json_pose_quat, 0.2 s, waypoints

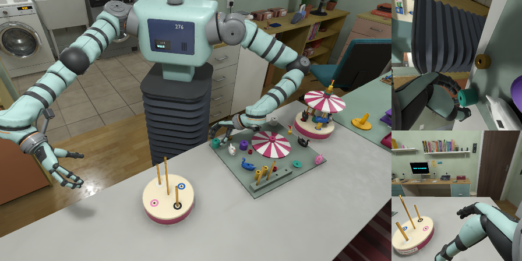R 645 -120 200, -35 62 -70, 88 47 -2, 81, tips 13 -10 103, 18 89 104, 3 90 105. L 281 234 48, 44 -39 -81, 67 75 0, 40, tips 13 -13 105, 20 -66 105, 5 -66 105. Base. Camera 1002 263 711, -75 -12 -65, -18 98 2
{"right": {"position": [0.645, -0.120, 0.200], "rotation": [0.336, -0.477, -0.789, -0.191], "gripper": 0.081, "thumb": [0.013, -0.010, 0.103], "index": [0.018, 0.089, 0.104], "middle": [0.003, 0.090, 0.105]}, "left": {"position": [0.281, 0.234, 0.048], "rotation": [0.289, 0.338, 0.889, -0.111], "gripper": 0.040, "thumb": [0.013, -0.013, 0.105], "index": [0.020, -0.066, 0.105], "middle": [0.005, -0.066, 0.105]}, "base": [0.000, 0.000, 0.000]}

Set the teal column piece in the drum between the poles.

{"left": {"position": [0.281, 0.234, 0.040], "rotation": [0.289, 0.333, 0.891, -0.109], "gripper": 0.027, "thumb": [0.013, -0.020, 0.105], "index": [0.020, -0.057, 0.105], "middle": [0.005, -0.059, 0.105]}, "base": [0.000, 0.000, -0.001]}
